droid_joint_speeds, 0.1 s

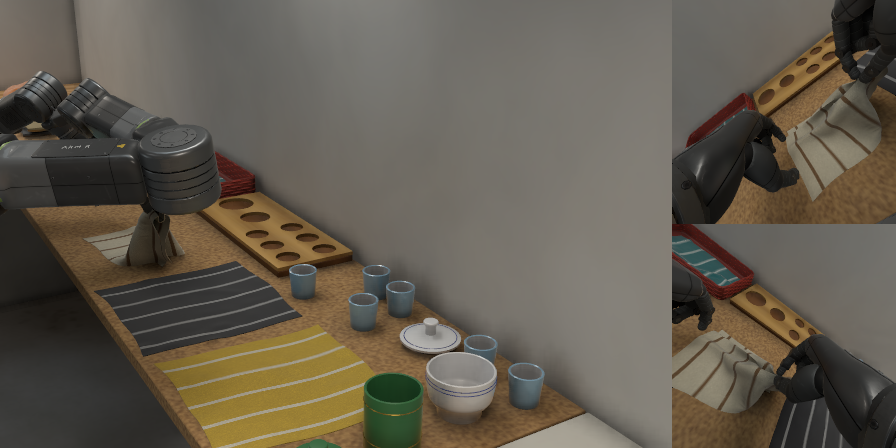R joints 107 58 -85 142 -117 92 -84, 412 -182 107, 2 10 -99, 98 -20 0, 0, tips 18 41 123, 19 55 124, 7 45 62, -10 43 56, -22 42 51. L joints 84 24 -69 123 50 -92 69, 439 -20 79, -3 -10 -99, -93 37 -1, 30, tips 15 -16 124, 15 -78 125, 6 -44 74, -9 -40 66, -21 -40 59. Torso joints 165. Base. Camera -380 -1375 602, 68 65 -35, 69 -72 0

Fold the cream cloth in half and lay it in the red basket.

[-0.10, 0.00, -0.07, 0.08, -0.15, -0.01, 0.09, 1.00, 0.000, 0.000, 0.000, 0.000, 0.000, 0.000, 0.000, 0.000, 0.000, 0.000, 0.000, 0.000, 0.000, 0.000, 0.000, -0.19, -0.03, -0.17, 0.07, -0.28, 0.05, 0.10, 0.70, 0.000, 0.000, 0.000, 0.000, 0.000, 0.000, 0.000, 0.000, 0.000, 0.000, 0.000, 0.000, 0.000, 0.000, 0.000, 0.000, 0.000, 0.000, 0.00]
